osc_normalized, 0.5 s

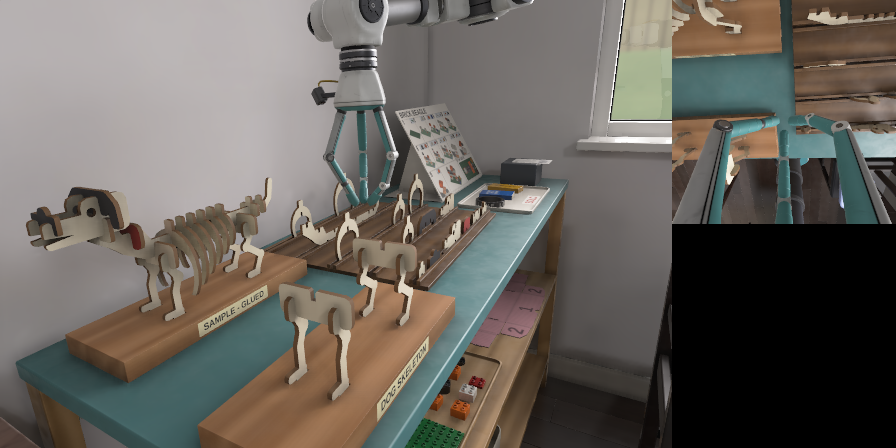R 465 -276 162, -1 4 -100, -89 -46 -2, 16, tips 0 -15 200, 12 7 199, -12 7 199. Base. Camera 471 459 342, 6 -95 -29, -100 -4 -5

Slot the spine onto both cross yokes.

[0.091, -0.585, -0.196, -0.021, 0.015, -0.560, 0.82, 0.000, 0.000, 0.000, 0.000, 0.000, 0.000, 0.000, 0.000, 0.000, 0.000, 0.000, 0.000]
